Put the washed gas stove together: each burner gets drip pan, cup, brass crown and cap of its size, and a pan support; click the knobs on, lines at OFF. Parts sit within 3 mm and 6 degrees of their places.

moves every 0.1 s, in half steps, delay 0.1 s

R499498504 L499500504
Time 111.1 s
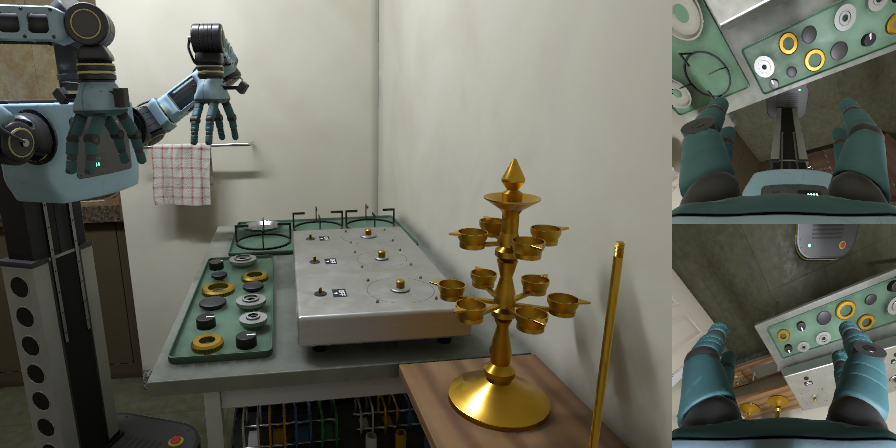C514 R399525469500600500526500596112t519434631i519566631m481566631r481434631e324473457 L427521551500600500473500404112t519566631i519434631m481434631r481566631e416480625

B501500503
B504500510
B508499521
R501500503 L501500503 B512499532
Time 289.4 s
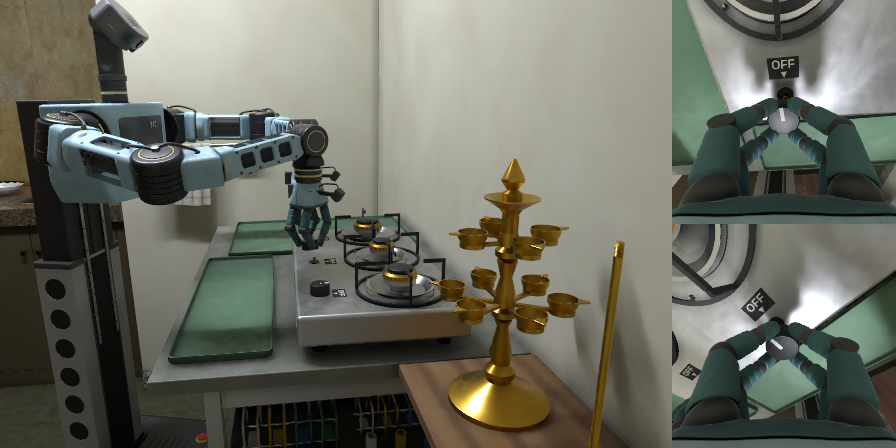C514 R484576515499600500442500418007t520488628i519512629m481514630r481484630e418532478 L479576563499600500501500400008t520511630i519486630m481487630r481513629e445520631

R503510503t498516493i500472484m500472484r500530484 L504510499499500497500
Rt498511496i500479489m500478489r500523489
hold
Li501532480m501533479r501470482
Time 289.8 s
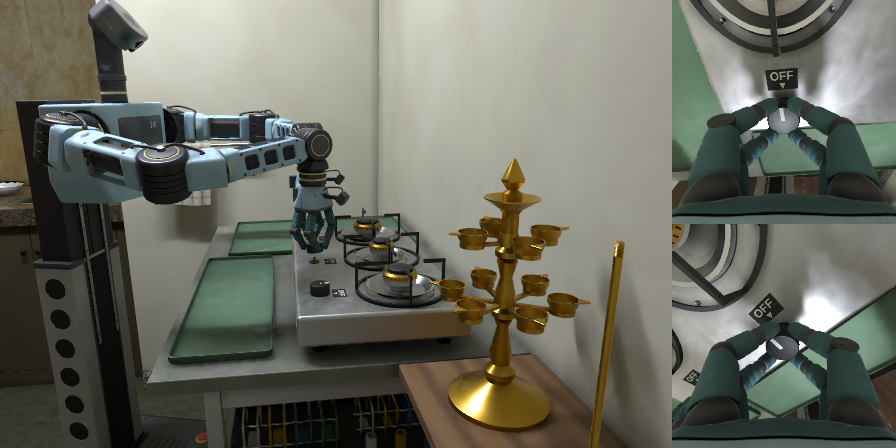C514 R486578516500600500442500418008t520488629i519512629m481514630r481484630e419532480 L481578562500600500501500400008t520511630i519486630m481487630r481513629e445521630

Rt498512495
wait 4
R496500499 Li501532480m501533478r501471482
Li501532480m501533478r501471482
Li501532480m501533478r501471482
Li501532480m501533479r501471483
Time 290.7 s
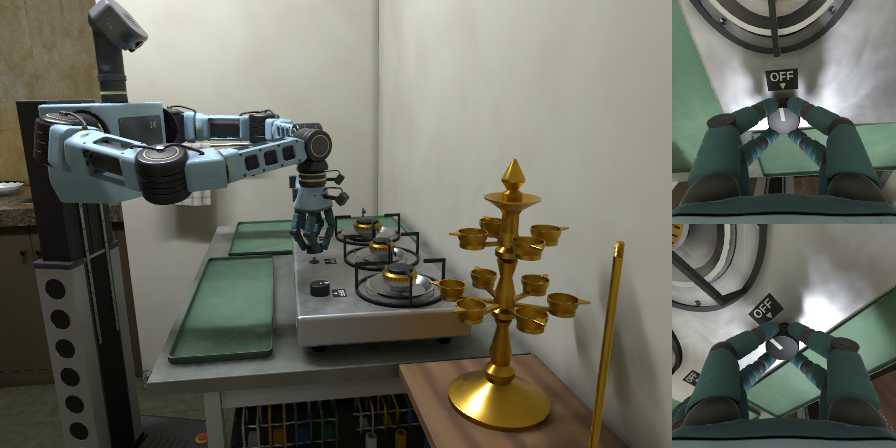C514 R486578516500600500442500418008t520487629i519512629m481514630r481483630e419532479 L482578562500600500501500400008t520511630i519486630m481487630r481513629e445521630

Li501532480m501533479r501471483
Li501532480m501533479r501471483
Li501532480m501533479r501471483
R497500501500502500500 L496500501500502500500i501532480m501533479r501471483
R495502503500508500500 L496504501500504500500i501532480m501533479r502471483
R493510502500516500500 L494512500500510500500i502532480m502533479r502471483
R493520502498528499500 L496524501500514500500i502532480m502533479r502471483
R493526502498530499500 L496528501500514500500i502532480m502533478r502471483
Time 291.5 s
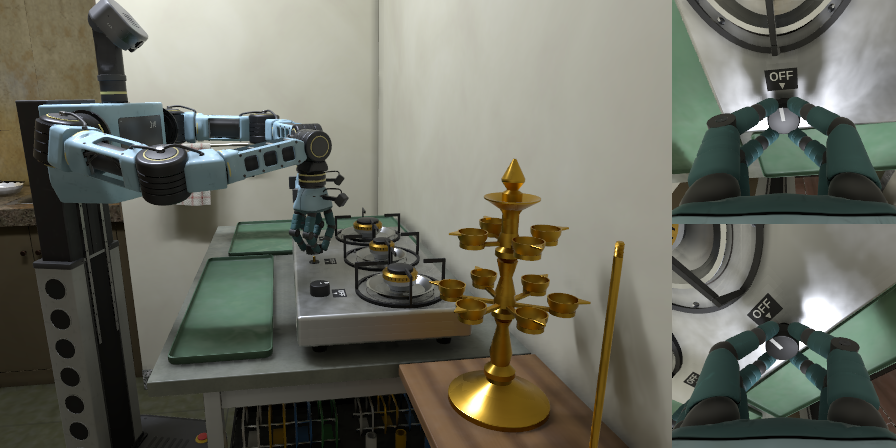C514 R486579516500600500440500420008t520487629i519512629m481514630r481483630e418533479 L481579562500600500499500400008t520511630i519486630m481487630r481513629e445522630

R495526503 L496526501500510500500i502532480m502533478r502471483
R497520501 L496518501i502532480m502533479r502471483
R495514503t498514493i500475486m500475486r500527486 L496510501i502532480m502533479r502471483
R495508503t498517491i500472483m500471483r500531483 Li502532480m502533479r502471483
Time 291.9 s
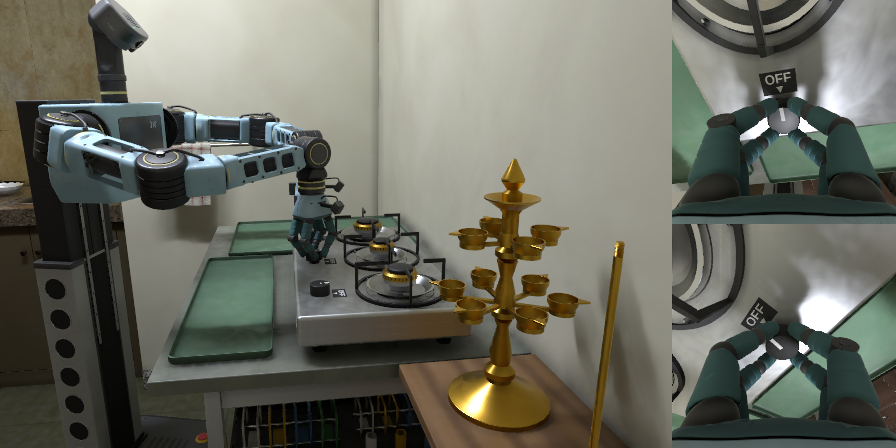C514 R486583516500600499430500429008t520487629i519512629m481514630r481483630e418534479 L481583562500600500493500400008t520511630i519486630m481487630r481513629e445524630

Rt498519490i500469480m500469480r500533480 Li502532480m502533479r502471483
Rm500469481 L497504501i502532480m502533478r502471483
Li502532480m502533478r502471483
Rt498518491 Li502532480m502533478r502471483
Lt497478488i502532481m502533479r502472484
Li502532480m502533478r502472484
R497502503500496500500 L497506501i502532480m502533478r502472484
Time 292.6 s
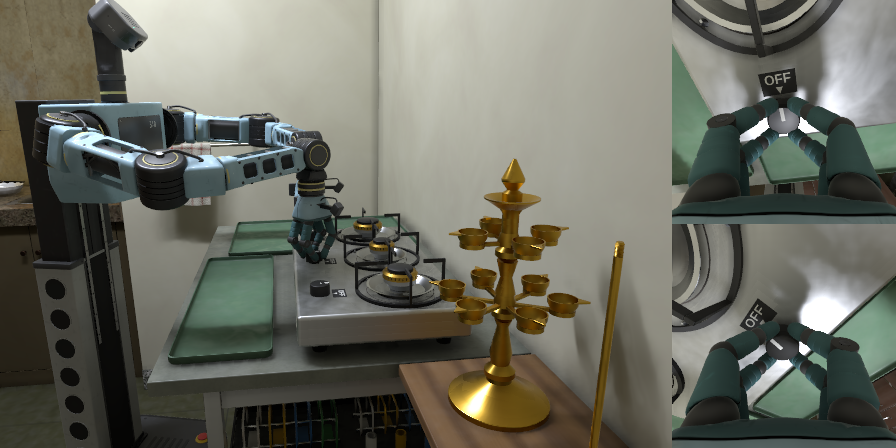C514 R486583516501600500429500429007t520488629i519511629m481513629r481484630e418535479 L481583562500600500492500400008t520511630i519486630m481487630r481513629e445524630

R497500503500492500500 L497508501i502532480m502533478r502472484
R497502503500490500500 L496514501i502532480m502533478r502472484
R497506501 L496520501i502532480m502533478r502472484
R497512503500494500500 L495524503i502532480m502533478r503472484
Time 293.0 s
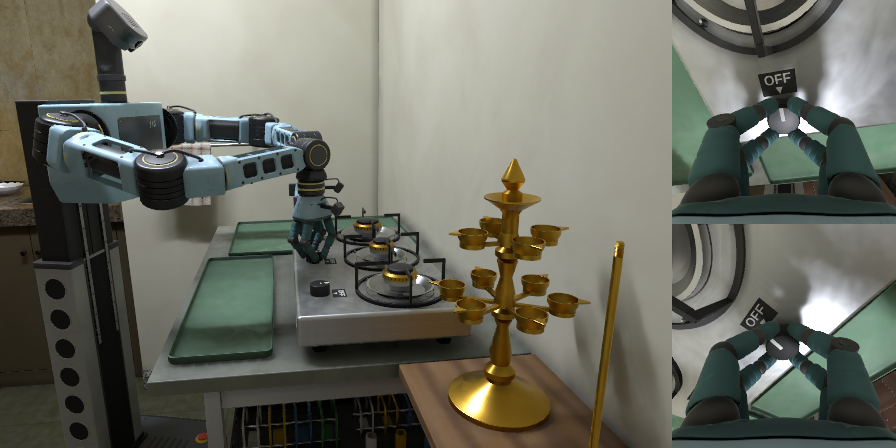C514 R486583516501600500432500427007t520488629i519511629m481513629r481484630e418535479 L481583562500600500492500400008t520511630i519486630m481487630r481513629e445524630

R497520503 L497526503t498479488m500532480r500470481
R497524503 L496526501
R497526503
R497524503 L496520501
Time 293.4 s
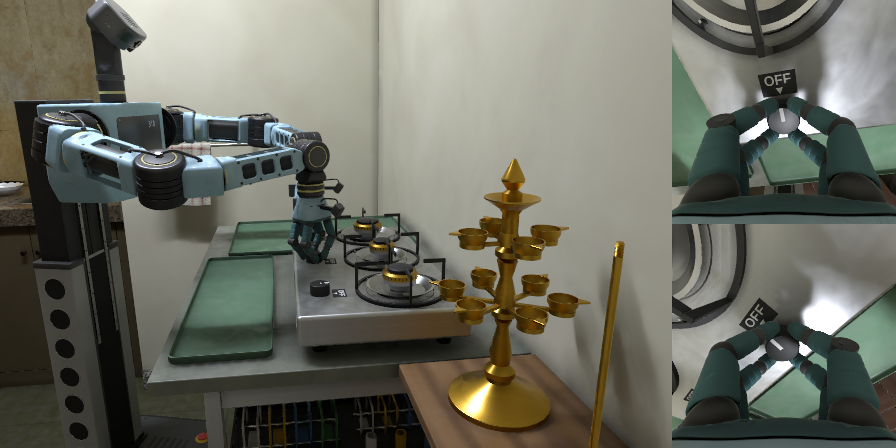C514 R486584515501600500433501426007t520488628i519511629m481513629r481485630e418535479 L481583562501600500492500400008t520510629i519486630m481487630r481512629e445524629

L496512501
R497514503 L496504501
R497506503 L496496501
R497498503 L496494501
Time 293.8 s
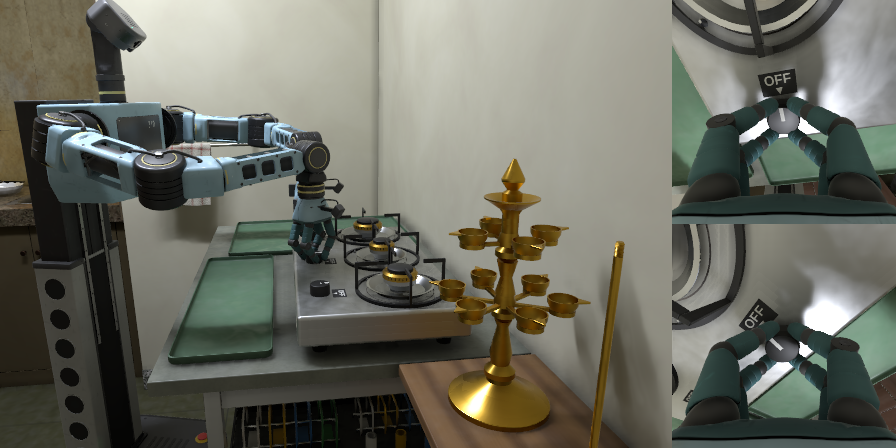C514 R486585515501600500433501426007t521488628i519511629m481512628r481485629e418535480 L481583562501600500492500400008t521510629i519486630m481487630r481512629e445524629

R497490503 L496494501
R495488503
R495488503
L495494503
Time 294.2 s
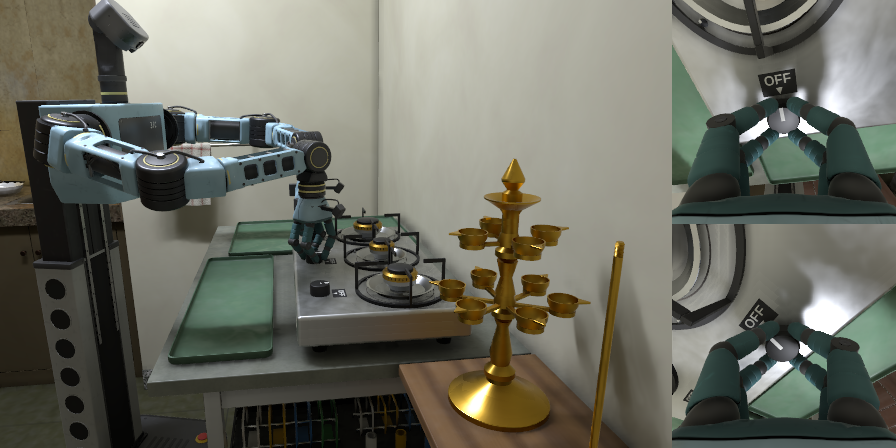C514 R486584515500600500433500426008t521488629i519512629m481512629r481485629e418535479 L481583562500600500492500400008t520510629i519486630m481487630r481512629e444524630

hold
hold
R495490503500482500500
R495492503500466500500
